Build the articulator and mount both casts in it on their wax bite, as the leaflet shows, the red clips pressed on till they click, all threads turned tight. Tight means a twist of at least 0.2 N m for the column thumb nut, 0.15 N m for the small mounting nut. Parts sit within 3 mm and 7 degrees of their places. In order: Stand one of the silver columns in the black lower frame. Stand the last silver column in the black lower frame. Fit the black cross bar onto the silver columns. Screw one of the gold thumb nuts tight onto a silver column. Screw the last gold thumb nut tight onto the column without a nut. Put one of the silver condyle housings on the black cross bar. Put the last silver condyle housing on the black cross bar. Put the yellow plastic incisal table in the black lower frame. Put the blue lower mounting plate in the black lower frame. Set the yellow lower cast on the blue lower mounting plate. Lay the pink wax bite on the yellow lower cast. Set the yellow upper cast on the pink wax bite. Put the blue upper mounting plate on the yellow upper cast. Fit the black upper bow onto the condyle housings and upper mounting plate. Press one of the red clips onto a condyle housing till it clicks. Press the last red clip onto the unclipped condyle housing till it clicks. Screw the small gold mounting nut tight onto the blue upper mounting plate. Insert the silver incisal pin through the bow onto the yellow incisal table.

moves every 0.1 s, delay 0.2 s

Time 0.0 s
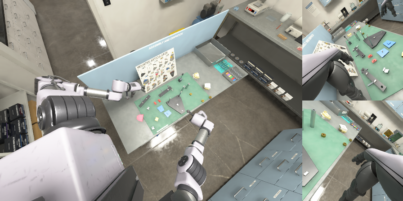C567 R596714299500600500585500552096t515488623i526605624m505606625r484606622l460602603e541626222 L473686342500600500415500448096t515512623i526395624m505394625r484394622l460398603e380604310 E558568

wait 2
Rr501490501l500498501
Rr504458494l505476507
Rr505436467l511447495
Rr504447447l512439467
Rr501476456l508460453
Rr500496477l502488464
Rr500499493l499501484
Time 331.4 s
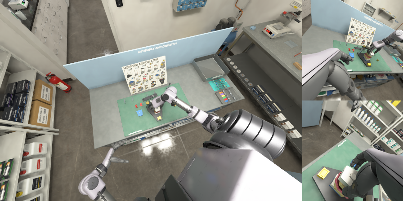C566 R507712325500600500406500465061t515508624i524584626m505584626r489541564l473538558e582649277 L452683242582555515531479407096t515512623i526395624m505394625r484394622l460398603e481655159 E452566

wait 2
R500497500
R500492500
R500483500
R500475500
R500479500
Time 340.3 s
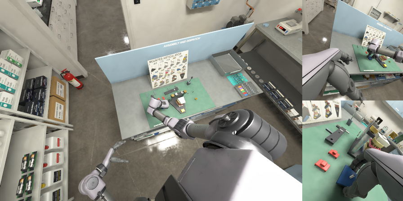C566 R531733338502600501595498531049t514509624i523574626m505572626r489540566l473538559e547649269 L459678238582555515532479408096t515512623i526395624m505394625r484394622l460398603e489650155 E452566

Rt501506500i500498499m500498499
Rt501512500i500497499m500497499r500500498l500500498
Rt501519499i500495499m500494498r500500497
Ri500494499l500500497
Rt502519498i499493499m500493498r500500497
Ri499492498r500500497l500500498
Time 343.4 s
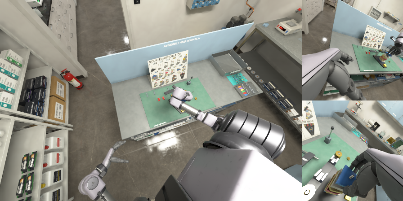C566 R573698341502600500594498533044t514511624i523572626m505569626r488543556l472541550e600640269 L459678238582555515532479408096t515512623i526395624m505394625r484394622l460398603e489650155 E452566

Rt501516499i500493499m500493498
Rt501518498i499492499
hold
R500500500t501512499i500494499m500494498
R500502500500499501500
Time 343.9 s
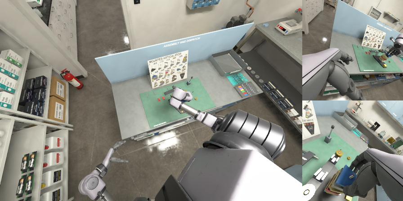C566 R573700341502600501594498533044t514511624i523572626m505569626r488543556l472541550e599641269 L459678238582555515532479408096t515512623i526395624m505394625r484394622l460398603e489650155 E452566

R500504500500498501500
R501504500
R500504500
R500504500
R500504500
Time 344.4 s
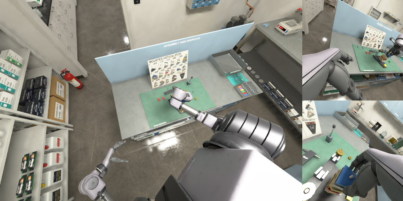C566 R573701341501600501594499535044t514511624i523572626m505569626r488543556l472541550e600641268 L459678238582555515532479408096t515512623i526395624m505394625r484394622l460398603e489650155 E452566

R500503500
R500503500
R500503500t501514499
R500502500t500513499
hold
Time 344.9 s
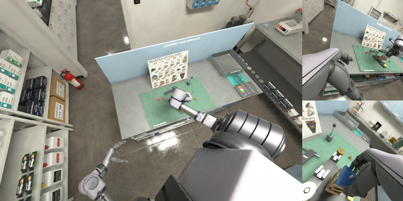C566 R573703341501600500594499535044t514511624i523572626m505569625r488543556l472541550e599641268 L459678238582555515532479408096t515512623i526395624m505394625r484394622l460398603e489650155 E452566

hold
Rt500507499i500497499m500497499
Rt501500500i500500501m500499500
Rt500499500i500501500m500501500
hold
Rt500499500i500501499m500501500
Ri500502500m500502500
Rt500496500i500505500m500505500
Rt500494500i501511500m500512500r500498505l500499504
Rt501492500i501513500m500516500r500497506
Rt501493500i501511500m500514500r500498508l500499504
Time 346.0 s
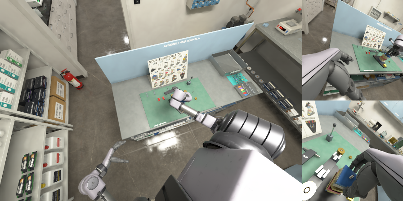C566 R573703341501600501594499535049t514508624i523574626m505571626r488543556l472541550e599641268 L459678238582555515532479408096t515512623i526395624m505394625r484394622l460398603e489650155 E452566

Rt501497500r500499506l500499504
Rt500501500r500500504l500499504
Rr500500502l500499504
Rt500503500l500499503
Rt500503500
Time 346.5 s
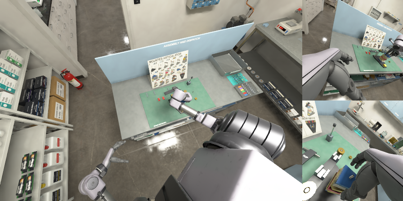C566 R573703341501600501594499535074t515500624i524589626m505589626r489540565l473539557e599641268 L459678238582555515532479408096t515512623i526395624m505394625r484394622l460398603e489650155 E452566

hold
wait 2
R500498500
R500494500
R500486500
R500476500
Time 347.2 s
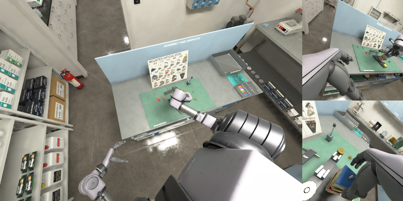C566 R573703341501600501594499535070t515504624i524589626m505589626r489540566l473538560e599641268 L459678238582555515532479408096t515512623i526395624m505394625r484394622l460398603e489650155 E452566

R501473500499500500500
R500476500
R500485500
R500494500
hold
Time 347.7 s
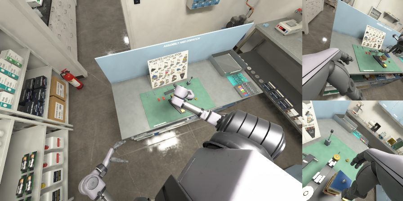C566 R573692341501600500594499535070t515504624i524589626m505589626r489540566l473538560e604637271 L459678238582555515532479408096t515512623i526395624m505394625r484394622l460398603e489650155 E452566

R500500500
hold
B500496503
B500486510
B500472521
B500457531
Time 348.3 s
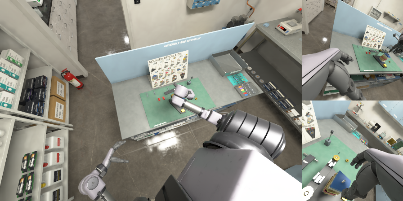C566 R573691341501600500594499535070t515504624i524589626m505589626r489540566l473538560e605637272 L459678238582555516532479408096t515512623i526395624m505394625r484394622l460398603e489650155 E452566

B501446540
B502440545
B502437548
B502437547
B501445541
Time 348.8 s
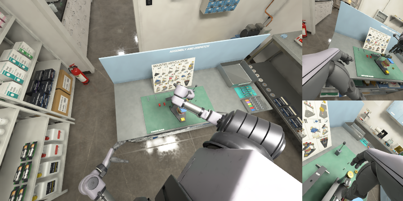C566 R569693350501600500593499537070t515504624i524589626m505589626r489540566l473538560e602639279 L458680245582555517534479408096t515512623i526395624m505394625r484394622l460398603e486652162 E452566

B501454535
B501466527
B501480516
hold
hold
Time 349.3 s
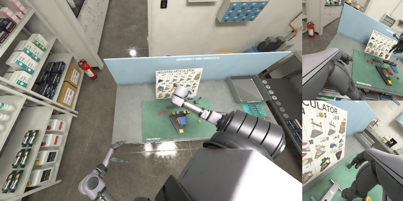C567 R574693343502600500593499536070t515504624i524589626m505589626r489540566l473538560e606639273 L462680238582555517533479408096t515512623i526395624m505394625r484394622l460398603e491652155 E452566

hold
hold
hold
hold
R500497500500497500500t500503500i500498500m500497500
R499494500500493501500t500507500i500495500m500493500
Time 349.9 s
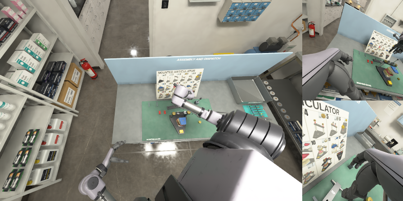C566 R570691345501600500593499536070t515504624i524589626m505589626r489540566l473538560e602637277 L457678241582555516532479408096t515512623i526395624m505394625r484394622l460398603e487650159 E452566

R498496499499487501500t500510500i499492500m500490500
R497501498499481502500t500505500i499491500m500495500
R496507497498473503500t500504500i500496500m500495500
R496511497497466504500t500504500i500496500
R496513498497459503500t500499500i500499500m500499500
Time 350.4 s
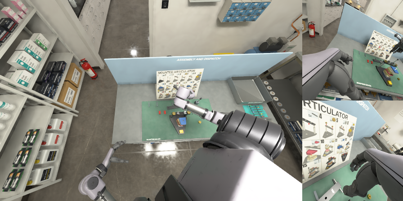C566 R569691344499600499583501555054t515512624i523580626m505581626r489540566l473538560e607634275 L457678241582555516532479408096t515512623i526395624m505394625r484394622l460398603e487650159 E452566

R496512498497456503500t500504500i500496500m500497499l500500499
R495512498496454503500t500501500i500499500m500499500l500499500
R495512498495453502500t500503500i500498500m500498500l500500499
R495512498496453502500t500501500i500501500m500501500l500500501
R496511498496453501500
